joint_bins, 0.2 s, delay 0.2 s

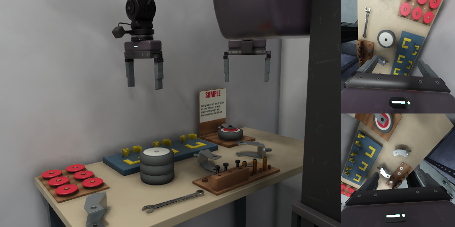R joints 107 43 -111 130 -75 4 34, 355 -144 1105, 0 1 -100, -64 -77 0, 110. L joints 111 45 -117 119 -72 7 92, 411 178 1105, 0 0 -100, 94 34 0, 110. Torso joints 898. Base. Camera -447 506 1202, 88 -42 -20, -44 -90 -3

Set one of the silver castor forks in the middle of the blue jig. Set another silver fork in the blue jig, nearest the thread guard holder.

128 128 128 128 128 128 128 255 128 128 128 128 128 128 128 255 115 128 128 128
